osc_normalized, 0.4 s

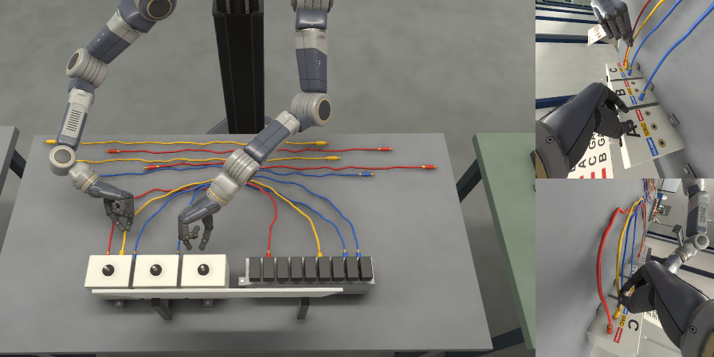R 606 -298 56, 84 21 -50, -26 97 -3, 0, tips 15 40 123, 17 53 125, 6 45 63, -10 43 56, -22 41 51. L 679 -95 114, 73 -3 -68, 0 100 -4, 7, tips 15 -31 124, 15 -63 126, 6 -44 74, -9 -40 66, -21 -39 59. Base. Camera 1076 81 1202, -47 1 -88, 1 100 0

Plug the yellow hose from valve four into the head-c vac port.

[0.048, -0.001, 0.056, 0.006, 0.061, -0.059, 0.85, -0.007, -0.133, 0.034, -0.019, 0.139, 0.034, 0.000, -0.008, 0.051, 0.001, -0.015, 0.047, 0.004, -0.014, 0.035, 0.000, 0.000, 0.000, 0.000, 0.000, 0.000, 0.85, 0.000, 0.000, 0.000, 0.000, 0.000, 0.000, 0.000, 0.000, 0.000, 0.000, 0.000, 0.000, 0.000, 0.000, 0.000, 0.000, 0.000, 0.000]
